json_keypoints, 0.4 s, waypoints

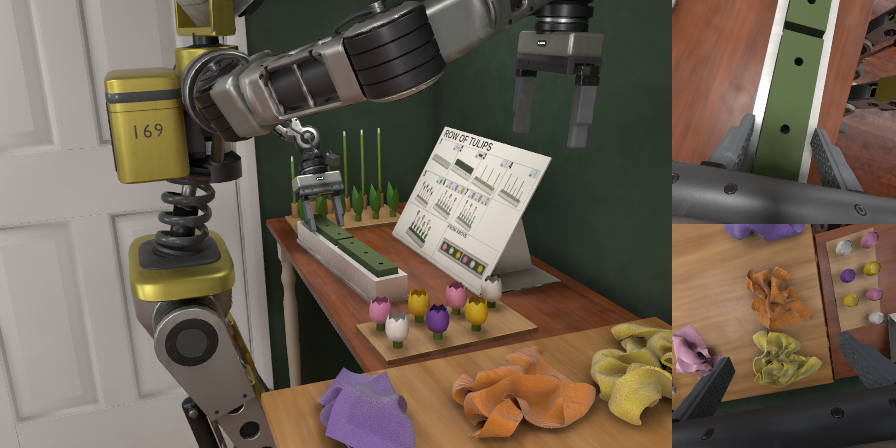R 418 -400 393, -8 0 -100, 0 100 0, 110. L 312 302 71, 5 -47 -88, -99 -11 0, 60. Base. Camera -81 -1122 546, 27 91 -31, 96 -29 -4
{"right": {"points": [427.9, -399.3, 512.1, 418.0, -464.7, 392.7, 417.8, -334.7, 392.3]}, "left": {"points": [306.6, 358.2, 177.3, 272.7, 297.7, 71.5, 352.0, 306.4, 71.2]}, "base": [0.0, 0.0, 0.000]}

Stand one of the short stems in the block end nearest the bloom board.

{"right": {"points": [427.7, -399.2, 512.2, 417.8, -464.6, 392.8, 417.5, -334.6, 392.4]}, "left": {"points": [307.5, 358.4, 230.3, 273.1, 302.6, 122.2, 352.4, 311.2, 121.9]}, "base": [-0.2, 0.0, 0.000]}
